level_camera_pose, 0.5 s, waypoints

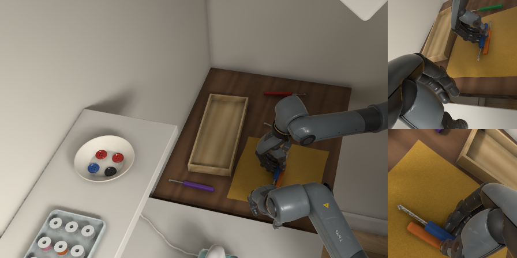R 148 1250 1046, 34 93 -13, -87 36 34, 9, tips 17 33 123, 25 59 125, 6 59 125, -14 61 120. L 107 1156 810, 1 100 1, 34 0 -94, 34, tips 16 -21 123, 26 -72 124, 6 -72 125, -15 -72 121. Base. Camera 1275, -5 71 70, 100 8 0
R537812512534593487413536534009t500500500i500500500m500500500r500500500 L527789453501600501534500406034t500500500i500500500m500500500r500500500 B500500500

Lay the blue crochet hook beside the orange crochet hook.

R536809511533594488412535531025t500490500i501510500m500511500r499511500 Li500501500m500501500
